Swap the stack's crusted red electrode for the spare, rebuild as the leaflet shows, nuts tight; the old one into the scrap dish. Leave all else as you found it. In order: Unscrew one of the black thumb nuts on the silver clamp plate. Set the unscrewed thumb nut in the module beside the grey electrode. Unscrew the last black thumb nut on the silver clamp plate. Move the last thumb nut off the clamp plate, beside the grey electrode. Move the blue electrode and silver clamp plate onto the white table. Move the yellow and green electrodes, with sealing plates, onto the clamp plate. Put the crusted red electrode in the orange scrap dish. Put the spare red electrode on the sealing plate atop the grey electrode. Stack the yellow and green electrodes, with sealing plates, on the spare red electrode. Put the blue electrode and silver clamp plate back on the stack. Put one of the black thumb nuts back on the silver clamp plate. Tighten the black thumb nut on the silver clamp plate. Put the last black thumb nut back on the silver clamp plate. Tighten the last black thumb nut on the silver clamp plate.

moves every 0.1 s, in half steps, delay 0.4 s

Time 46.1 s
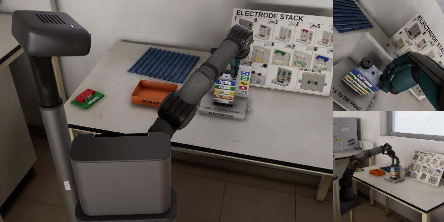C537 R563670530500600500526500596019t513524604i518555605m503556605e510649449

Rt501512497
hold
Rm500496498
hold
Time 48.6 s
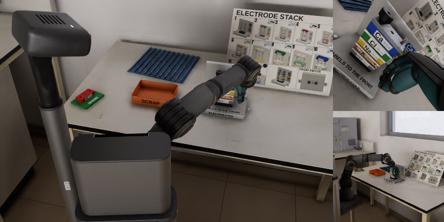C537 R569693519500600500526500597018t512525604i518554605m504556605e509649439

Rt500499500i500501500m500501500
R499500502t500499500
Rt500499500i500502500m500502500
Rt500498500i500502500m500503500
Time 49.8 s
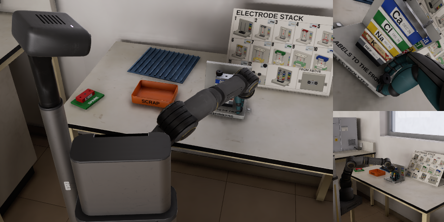C537 R569701519500600500526500597035t512515605i518563605m503563605e510650438

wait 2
R500476500
R500446500
R499412502
R499390502e491492523
R499376502e499494529
R498372503t501504500i500497500m500497500e508500535
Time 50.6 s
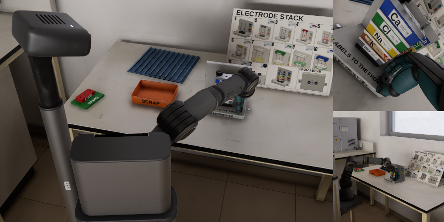C537 R569697519500600500526499597035t512515605i518564605m503563605e510650438

R481384514t501505500i500495500m500495500
R460404526i500495500
R433446544t500504500i500498500m500499500
R420488552t500508498i500496499m500498499
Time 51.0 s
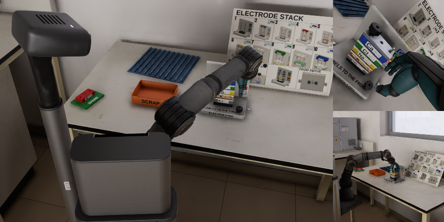C537 R569676519500600500526499597035t512516605i518563605m503563605e509649442

R438526540t500501500i500499500m500499500
R466544520t500499500
R491536506
hold
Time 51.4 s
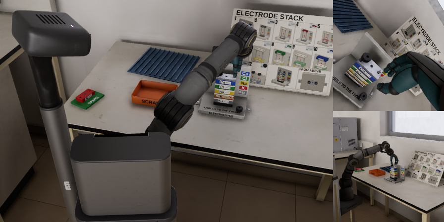C537 R559664526500600500526500597024t513522604i518559605m503559605e506647447

hold
hold
R454498514
R417498528e422474514
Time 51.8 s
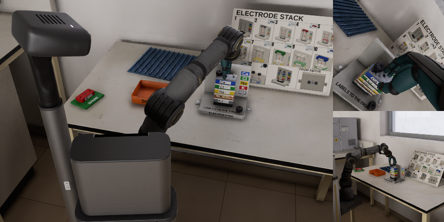C537 R555670528500600500526500596024t513521604i518558605m504558605e502645445

R420500545
R450502558i504489499
R502502550m502491498
R563502522i500499500
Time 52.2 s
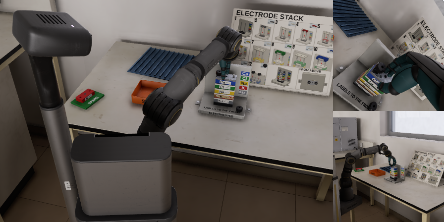C537 R551670529501600501528499596029t513521604i514568606m503558605e496643446

R586502489
R562502453
R518502439t492503500
R448498469t492506499m500501500
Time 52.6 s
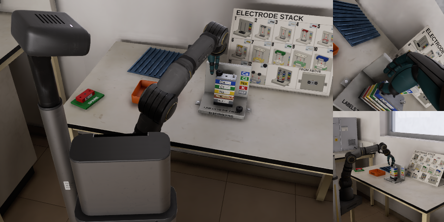C537 R548670537500600500526500597024t513521604i518557605m503558605e501645450

R413498506t497502500
R428502540t498501500
R463504553i501488498m501494499
R521500544i500496500m501492499
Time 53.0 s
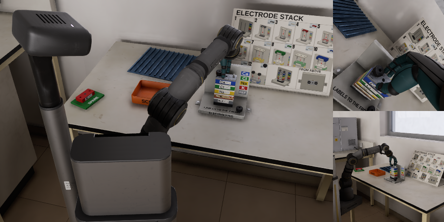C537 R553669529501600501527499596029t514520605i516564606m503558605e500644446

R571502517i500499500m501498500
R581502481i500501500
R554502447i500501500m500501500
R506500443t493506499
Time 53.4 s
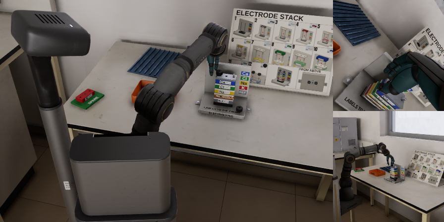C537 R546669537500600500526500597024t512520605i518557605m503558605e499644449

R436496477t495505499
R416500515t498502500e415472507
R436504543t498500500i501491499e471492521
R472504554i501489498m502492498e529510525
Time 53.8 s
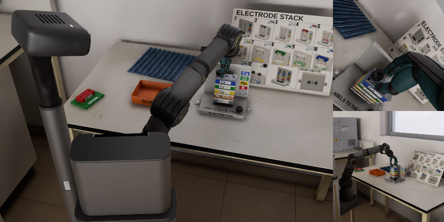C537 R555670530500600501526499596026t514519605i518558605m504558605e503645447

R531500539i500497500m501495499
R578500510i501500500
R580502473i500502500
R548502441i500501500
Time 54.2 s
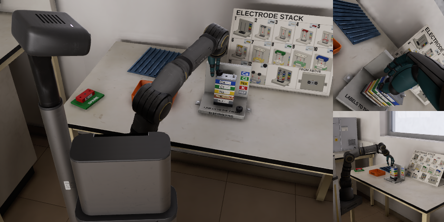C537 R545669535501600500526500596025t512521605i517558605m503560605e496643448

R489500449t490508499
R424496484t497504499
R418500523e424474511
R444504549i502489499e485494521
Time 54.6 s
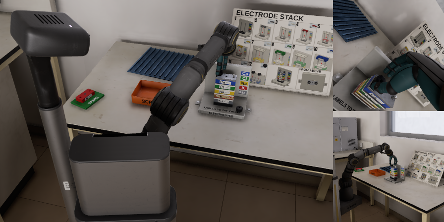C537 R556670533500600500526500596028t515517605i518558605m504558605e505647448

R484504555i501491499
R546502532i500498500
R582502501
R571502461i500501500
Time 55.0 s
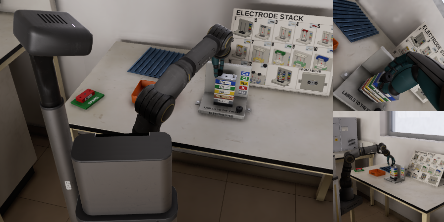C537 R545669533501600500527499596027t513521604i518560606m503561606e494642448

R533502438t495502500
R471498458t492508500
R415496497t497503500
R421500533t498501500
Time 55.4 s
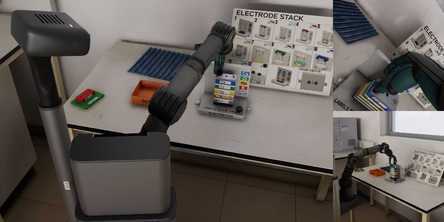C537 R554669535500600500526500597031t522514605i518557605m504558605e506647449

R452504552i501488499
R505502549m502491498
R561502525i500499500
R585502491
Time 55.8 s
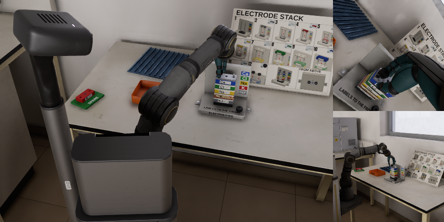C537 R547669532501600501527499596031t513521605i518562606m502566607e494642446

R560502452m499500500
R518502439
R448498469t492507499
R414498508t498502499m500501500e411470502
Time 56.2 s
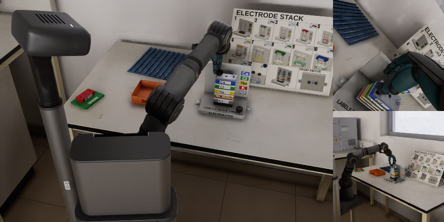C537 R551669537499600500526500597028t523516605i518557605m504558605e505646450

R429502543e460488519
R462502554i501488498m501495499e521508526
R524502543i500497499m502493498e564524523
R573502514m501498500
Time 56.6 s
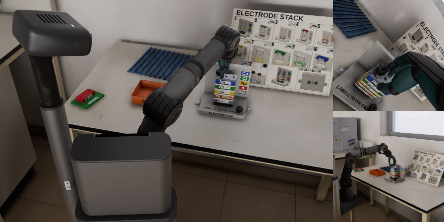C537 R550669530501600501527499596032t512521604i517568606m501563606e496643446

R582502477
R552502443t496502500
R499500446t491506500
R429496480t495504500
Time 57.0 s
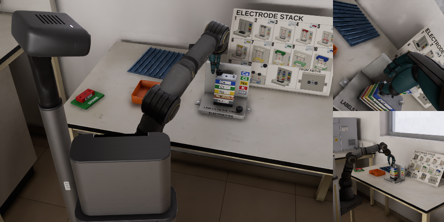C537 R549669537500600500526500597026t516519604i518557605m504558605e503646450

R416500519t499501500
R440502548
R481502555i501490499
R545502534i500498500m500495499
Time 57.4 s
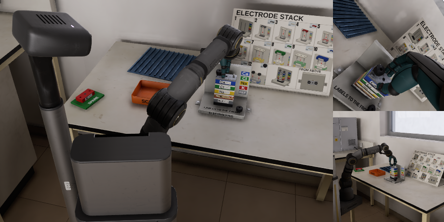C537 R552669529501600501527499596030t514520605i516567606m504558605e499644446

R584504502m500499499
R570502463
R539502437t495503500m500501500
R509502448t493508499
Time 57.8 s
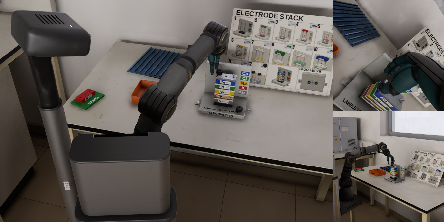C537 R547669537500600500526500597024t513520604i518557605m504558605e501645449

R494500474t497503499
hold
Rt499500500
hold
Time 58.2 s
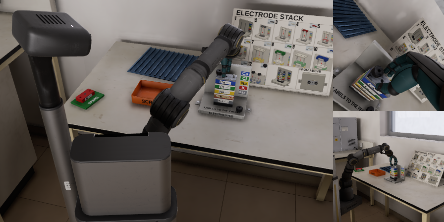C537 R556669529500600501526499596026t515519605i517557605m504558605e503646446

R494500501
R459498510i501501500
R420496525e428476509
R420496545
R444500563i504490500
R501502552i501492499m502491498
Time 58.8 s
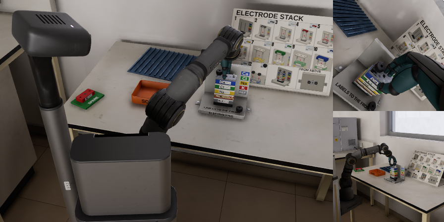C537 R555669528500600500526499596025t513520604i517558605m504558605e501645445

R566502521i500497500
R584502485i500499500m500499500
R557502449i500501500
R511502442t492504500
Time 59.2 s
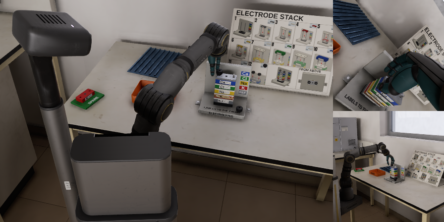C537 R545669535501600500527500596026t513520604i518559606m503560605e499644449

R442498472t493506499
R416500512t498502500
R436504543i501493499
R473506557i500491499
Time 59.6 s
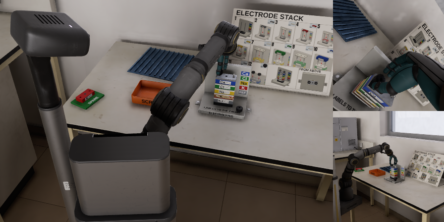C537 R556669532500600500526500596027t516518605i518558605m503558605e504646447

R534502538i500497500m501495499
R579502509i500500501m500499500
R576504482i500501500
R542504468
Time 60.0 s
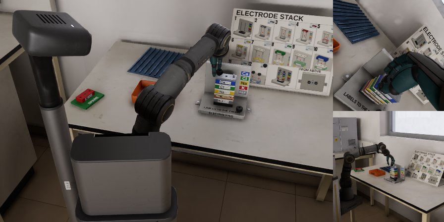C537 R545669534501600501526499596026t513521605i518559605m503560606e497643448

R499504477t492509499
R464500492t497504499
R466500503t499501499
R479502505
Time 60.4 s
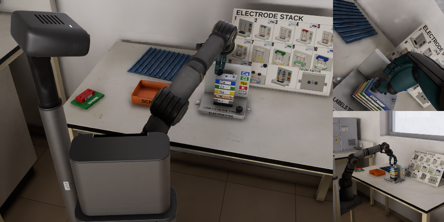C537 R555669535500600500526500596031t517515605i518558605m503558605e507647449

hold
Rm500498500
Rt500503501i500496501m500494500
Ri500496501
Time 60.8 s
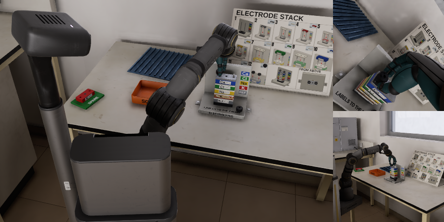C537 R551669533500600500526499597024t512521604i518558605m503558605e501645447

Rt500504500i500495500m500494500
Rt500500499i500492499m500500499
Rt501505499i500495499m500497499
Rt501510498i499493498m501496498
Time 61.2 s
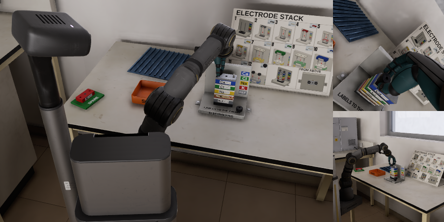C537 R550670533500600500526500597022t512522604i518557606m503555606e501645447

Rt502515496i499491497m501493498
Rt501513497i499492497m500494498
Rt501510497i500493497m500495498
Ri500493498
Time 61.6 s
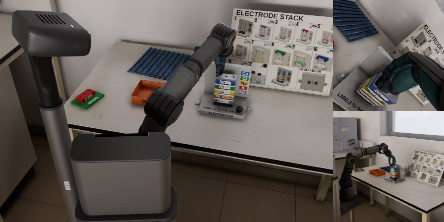C537 R550670534500600500526500597019t512522604i518553606m503555606e501645447

hold
Ri499493498
hold
hold
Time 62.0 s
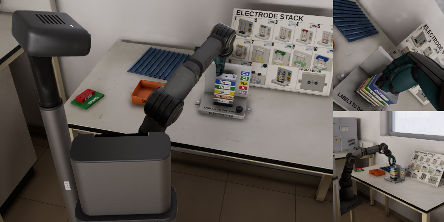C537 R550670533500600500526500597018t513523604i518553605m503554606e501645447

R499498502500494500500
R500494500500488500500
R500488500500484500500
R500482500499486502500
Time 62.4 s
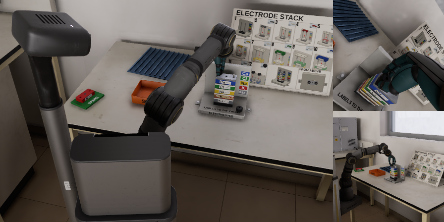C537 R550670534500600500526500597018t513523604i518553606m503554606e501645447

R492472497
R481464492500498500500
R469468486500504500500e455480495
R463484479500510500500e431474491
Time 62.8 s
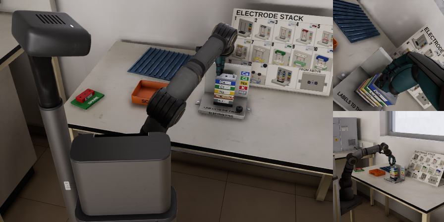C537 R550668533500600500519499598018t513523604i518553605m503554605e504646448

R460500480500512500500e419474490
R463512479499512502500e433482485
R465522483497510501500e454490475
R476542488t500512497e481498465
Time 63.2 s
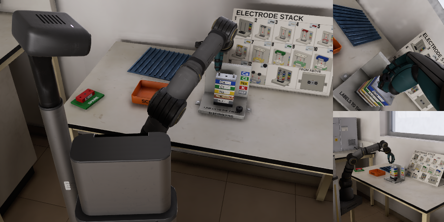C537 R547663531500600501519499598018t513523604i518553605m503554605e498644447

R487560494t500513497i499492498m500495498
R497572498
R500576500t501510497i500493498
R500578500t501511498
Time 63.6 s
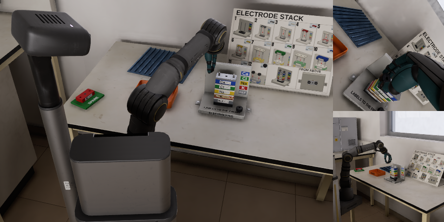C537 R540665528500600500526500597018t513523604i518553605m503554605e489641443

R500578500t501512497i500492498
R501578503t501513497
R501576503t501511497i499494498
R499572502i499493498
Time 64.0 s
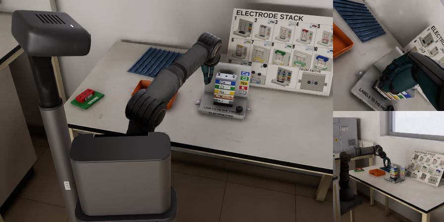C537 R539678527500600500526500597018t512523604i518553606m503554605e490642438

R500564500t501512497
R500548500t501511497m501496499
R502532501t500507498i500496498m501497499
Rt500502500i500499500m500499500
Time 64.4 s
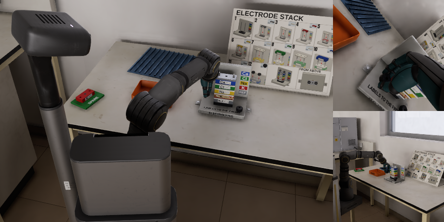C537 R539692528500600500526500597018t512523605i518553606m503554605e491642438

Rt500499500i500501500m499500500
R500502500t500499500i500502500m499501500
Rt500498500i500502500m500502500
Rt500498500i500503500m500503500
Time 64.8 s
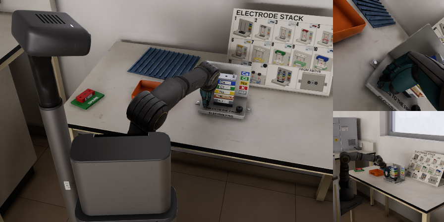C537 R539700527500600500526500597018t512523605i518553605m503554606e491642438

Rt500494500i500508500m500507500
Ri500508500m501508500
Rt501496500
hold
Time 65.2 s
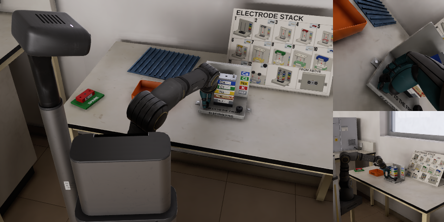C537 R539701527500600500526500597022t512521605i518555606m502556606e491642438

hold
hold
hold
hold
